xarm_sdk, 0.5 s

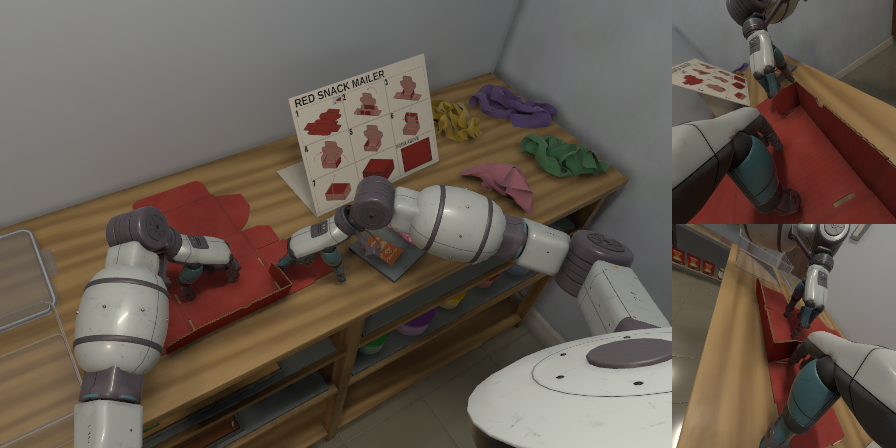R 722 -119 26, 0 0 -100, 53 85 0, 85, tips 21 -14 152, 21 129 152, 8 55 93. L 798 80 23, 1 -1 -100, 0 100 -1, 49, tips 20 -10 153, 21 -105 155, 8 -54 91. Base. Camera 115 306 1034, 52 -41 -75, -53 -84 10
right.set_servo_cartesian([721.9, -119.0, 26.4, -179.8, 0.1, 148.2])
right.set_gripper_position(610)
right.move_thumb(21.4, -14.1, 151.6)
right.move_index(21.3, 128.7, 152.3)
right.move_middle(8.2, 54.7, 93.0)
left.set_servo_cartesian([797.9, 79.7, 22.5, -179.6, 0.5, -179.7])
left.set_gripper_position(351)
left.move_thumb(20.4, -10.1, 152.8)
left.move_index(20.6, -105.2, 154.7)
left.move_middle(8.4, -54.1, 91.2)
base.move(0.0, 0.0, 0.0)

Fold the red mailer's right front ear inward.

right.set_servo_cartesian([702.4, -81.4, 23.3, -179.6, -0.3, 160.8])
right.set_gripper_position(603)
right.move_thumb(21.3, -13.8, 151.5)
right.move_index(22.1, 125.9, 153.1)
right.move_middle(8.2, 54.7, 93.1)
left.set_servo_cartesian([797.5, 80.9, 7.6, -179.8, 0.1, -179.7])
left.set_gripper_position(334)
left.move_thumb(21.1, -11.7, 153.1)
left.move_index(21.1, -104.7, 155.0)
left.move_middle(8.5, -54.2, 90.4)
base.move(0.0, -0.1, 0.0)
